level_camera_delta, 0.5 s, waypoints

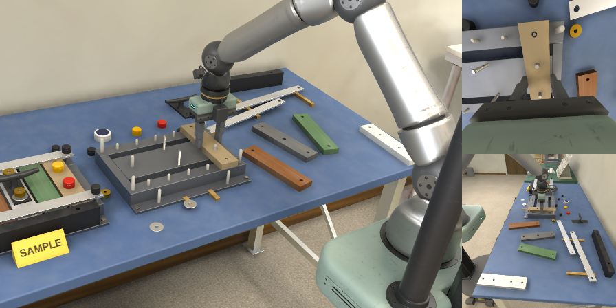R 29 753 1285, -1 100 0, 83 1 55, 46. Base. Camera 1592, 6 52 85, 99 -11 0

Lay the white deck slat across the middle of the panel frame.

R500499500500500500515
